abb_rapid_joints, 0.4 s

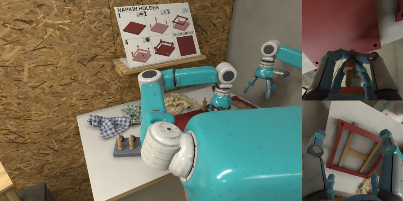R joints 85 55 -57 80 92 -105 -46, 537 -268 159, 0 0 -100, -1 100 0, 126, tips 0 -73 123, 72 0 123, 0 72 123, -72 0 123. L joints 95 27 -66 104 -83 96 51, 359 4 121, -1 0 -100, 69 -72 -1, 14, tips 0 11 122, 15 0 122, 0 -16 122, -13 0 122. Torso joints 374. Base. Camera -308 307 603, 87 -2 -49, -4 -100 -4
T_ROB_R: MoveAbsJ [85.3,54.7,-57.3,80.3,92.3,-104.8,-46.2], vmax, fine, tool0;
T_ROB_R: g_MoveTo 126.1;
T_ROB_R: Set_thumb [0.0,-72.6,123.2];
T_ROB_R: Set_index [72.4,0.0,123.3];
T_ROB_R: Set_middle [0.0,72.4,123.3];
T_ROB_R: Set_ring [-72.4,0.0,123.3];
T_ROB_L: MoveAbsJ [95.4,27.2,-66.2,103.9,-82.8,95.9,50.5], vmax, fine, tool0;
T_ROB_L: g_MoveTo 13.8;
T_ROB_L: Set_thumb [0.0,11.1,122.1];
T_ROB_L: Set_index [14.7,0.0,121.9];
T_ROB_L: Set_middle [0.0,-16.1,122.0];
T_ROB_L: Set_ring [-12.6,0.0,121.7];
Set_torso [374.5];
Set_base [0.0,0.0,0.0];

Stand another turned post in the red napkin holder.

T_ROB_R: Set_thumb [0.0,-72.5,123.2];
T_ROB_L: MoveAbsJ [98.9,16.4,-67.7,92.2,-84.1,94.7,50.0], vmax, fine, tool0;
T_ROB_L: g_MoveTo 0.0;
T_ROB_L: Set_thumb [0.0,-22.6,90.3];
T_ROB_L: Set_index [-28.3,-1.0,73.9];
T_ROB_L: Set_middle [0.0,27.9,73.1];
T_ROB_L: Set_ring [30.4,-1.0,72.7];
Set_base [-0.1,0.0,0.0];
